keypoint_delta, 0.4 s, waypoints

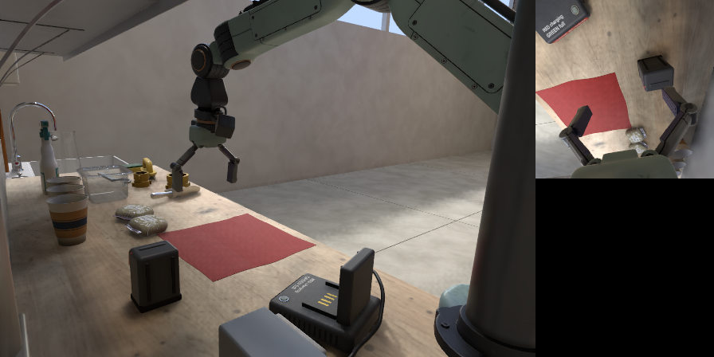R -101 146 568, -7 99 8, -76 0 -65, 92. Camera 359, 1 22 97, 100 -2 0

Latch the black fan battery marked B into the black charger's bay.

R413563483500500502492500512
